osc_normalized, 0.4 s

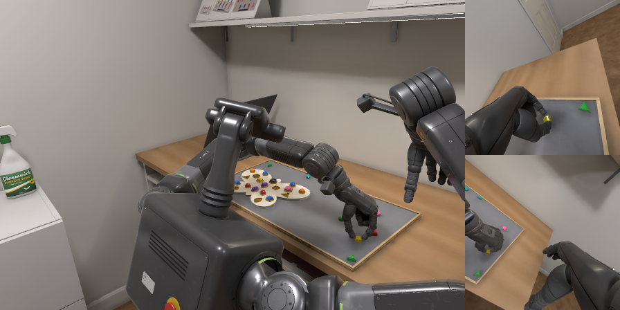R 436 -276 244, 0 0 -100, 100 0 0, 96, tips 15 -12 123, 21 106 124, 4 106 125, -13 107 122, -28 104 102. L 495 -120 30, -1 0 -100, -58 81 0, 6, tips 15 -32 124, 15 -62 125, 6 -44 74, -10 -41 66, -22 -39 59. Base. Camera -215 -515 561, 57 73 -36, 77 -63 -6

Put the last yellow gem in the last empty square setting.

[0.000, 0.000, 0.000, 0.000, 0.000, 0.000, -1.00, 0.000, 0.000, 0.000, 0.000, 0.000, 0.000, 0.000, 0.000, 0.000, 0.000, 0.000, 0.000, 0.000, 0.000, 0.000, 0.001, 0.003, -0.038, 0.000, 0.000, 0.000, 0.89, 0.000, -0.016, 0.003, 0.001, 0.027, -0.003, 0.000, -0.002, 0.010, 0.001, -0.002, 0.005, 0.005, 0.001, 0.000, 0.000, 0.000, 0.000]
